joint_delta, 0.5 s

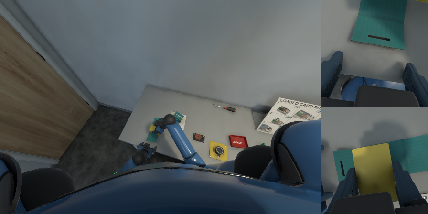R joints -23 -5 108 17 -84 -42, 412 -1 92, 16 39 -91, 92 -39 0, 53. L joints -44 -30 112 -14 -52 27, 304 61 23, 49 -20 -85, -38 -92 0, 94. Torso joints 765. Base. Camera 100 -7 877, 54 -5 -84, -10 -100 0

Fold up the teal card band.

R477510474496521510491 L496497500493505508500 B500500500
